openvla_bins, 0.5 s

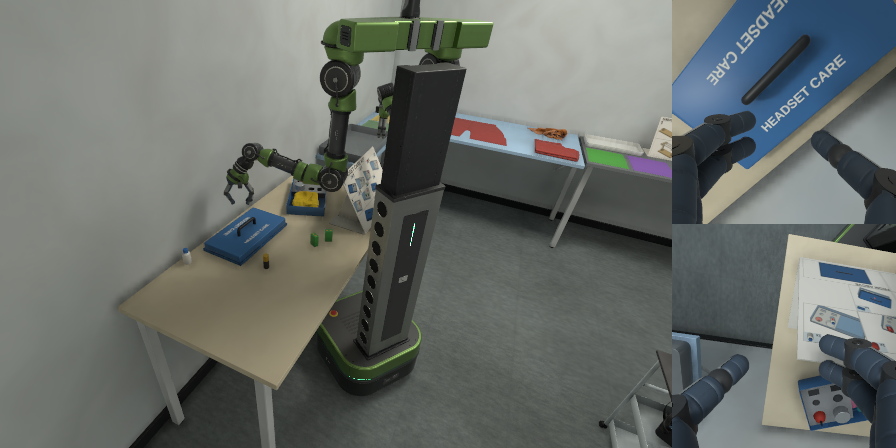R 240 -477 1937, -6 83 56, -19 54 -82, 57, tips 0 -37 145, 12 36 146, -12 36 147. L -418 -102 1616, -6 83 56, -97 9 -23, 44, tips 0 31 145, 12 -31 147, -12 -30 146. Base. Camera 1014, 6 -83 -56

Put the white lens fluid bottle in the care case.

128 128 128 128 128 128 116 128 128 128 128 128 128 128 128 128 80 170 72 134 93 111 91 128 128 128 128 128 128 128 128 128 128 128 128
